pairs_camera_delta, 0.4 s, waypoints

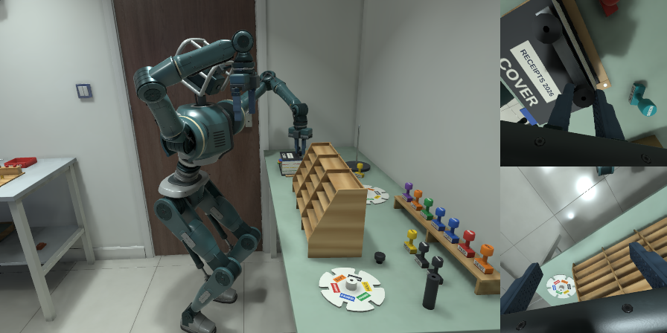R -14 -166 1007, 4 94 33, 35 -33 88, 110. L 251 -76 1622, 5 94 33, 79 17 -60, 25. Base. Camera 594, -4 -94 -33

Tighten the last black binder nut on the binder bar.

R: position x=+0 y=+0 z=+0 | L: position x=+0 y=+0 z=+0 rotation rx=+2.5 ry=+48.3 rz=+16.9 grip=-8 | base forward=+0 left=+0 turn_left=+0.0
